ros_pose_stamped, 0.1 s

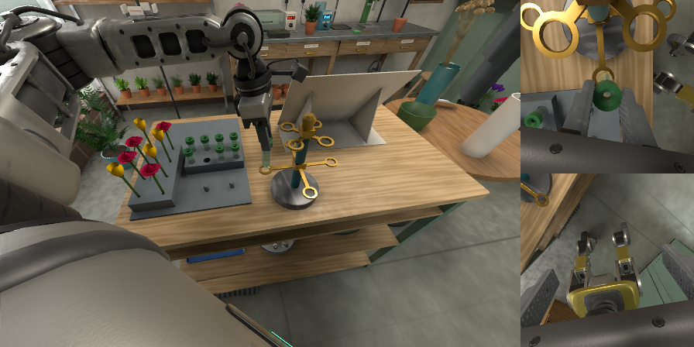R 327 -96 422, 0 0 -100, 0 -100 0, 110. L 417 200 212, 8 -19 -98, -93 -38 0, 27. Base. Head 30 48. Camera 108 39 485, 58 33 -74, 50 -87 0
right_pose: {position: {x: 0.3273, y: -0.0962, z: 0.4224}, orientation: {x: -1.000, y: 0.000, z: 0.000, w: 0.001}}
right_gripper: {position: 0.1100}
left_pose: {position: {x: 0.4174, y: 0.1999, z: 0.2124}, orientation: {x: 0.825, y: -0.556, z: 0.088, w: 0.057}}
left_gripper: {position: 0.0271}
base: {forward: 0.0000, left: 0.0000, turn_left: 0.000}
head: {pan: 0.523, tilt: 0.838}

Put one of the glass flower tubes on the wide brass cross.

left_pose: {position: {x: 0.4176, y: 0.2007, z: 0.2094}, orientation: {x: 0.825, y: -0.556, z: 0.088, w: 0.057}}
left_gripper: {position: 0.0014}
base: {forward: -0.0001, left: 0.0000, turn_left: 0.000}
